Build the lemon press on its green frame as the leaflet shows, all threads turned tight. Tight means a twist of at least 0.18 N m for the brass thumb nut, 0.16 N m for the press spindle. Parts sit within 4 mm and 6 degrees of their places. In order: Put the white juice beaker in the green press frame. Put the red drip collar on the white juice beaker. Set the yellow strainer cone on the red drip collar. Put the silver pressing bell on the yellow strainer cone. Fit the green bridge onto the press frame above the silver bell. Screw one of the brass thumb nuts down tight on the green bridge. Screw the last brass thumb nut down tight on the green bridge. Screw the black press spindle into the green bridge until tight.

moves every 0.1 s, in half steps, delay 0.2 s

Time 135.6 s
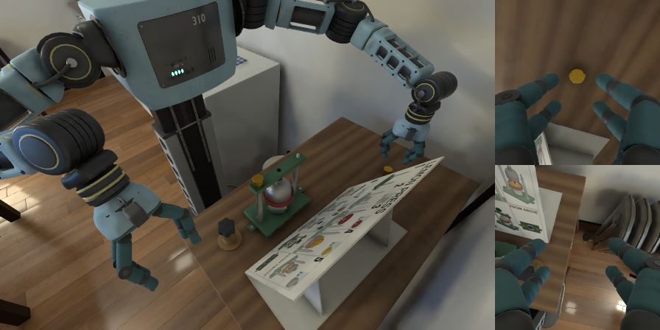C547 R459592286539586468438500422070t519457631i519542631m481543631r481458631e363559314 L605634376500600500584500446039t519528631i519472631m481472631r481527631e565557438

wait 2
L498504502t500497499i500505499m500504499r500496499
L496510502t500489497i500516496m500515496r500485496
L496520502t500495500i500505500m500505500r500496500
L496528500t500498500i500504500m500504500r500496500
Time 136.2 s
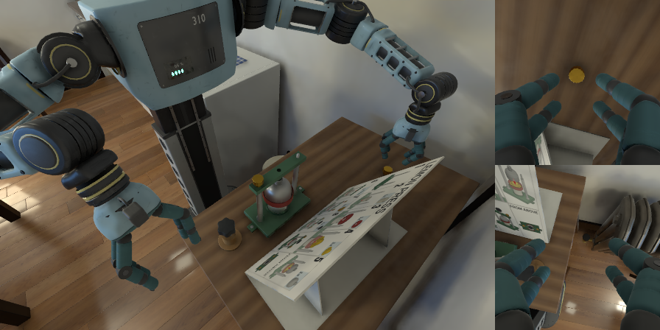C547 R459592286539586468438500422070t519457631i519542631m481543631r481458631e363559314 L605635376500600500584500446038t519527631i519473631m481473631r481527631e565557437

L498536500t500489497i500517494m500517495r500483495
L498540500t500498500i500504500m500503500r500497500
L498542502t500490497i500515495m500514495r500486495
L496542502t500504502i500494503m500495503r500505503
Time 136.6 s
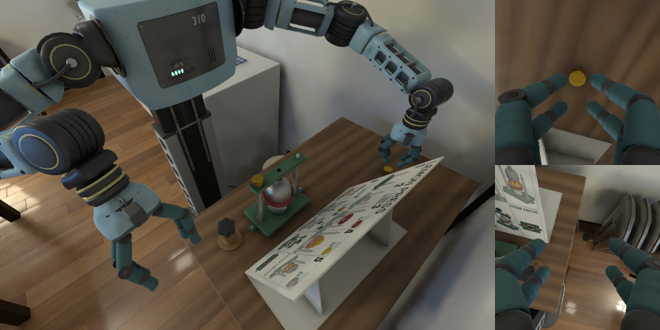C547 R459592286539586468438500422070t519457631i519542631m481543631r481458631e363559314 L605639376500600500584500446020t519519630i519483630m481483629r481517629e564559436

L496540502t500503502i500493503m500494503r500507503
L496538502r500509504
L498530500
L498522502
